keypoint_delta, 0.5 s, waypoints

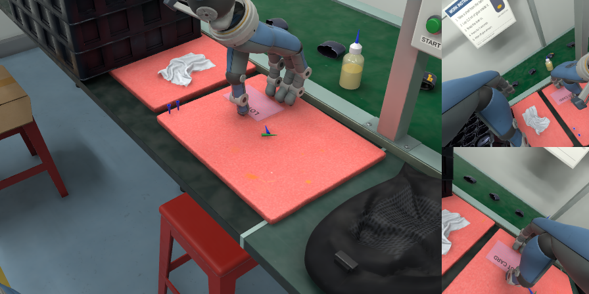R 74 582 884, 1 100 1, 77 -1 64, 66, tips 26 29 198, 37 120 199, 7 120 199, -22 120 194. L -136 366 1024, 0 100 0, -80 0 -61, 154, tips 26 17 196, 37 -167 199, 7 -168 200, -22 -169 194. Camera 1373, -1 63 77, 100 2 0

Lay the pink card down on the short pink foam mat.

R495450496476500480526499522t500484500i500516500m500516500r500517500 L500500500500500500500500500
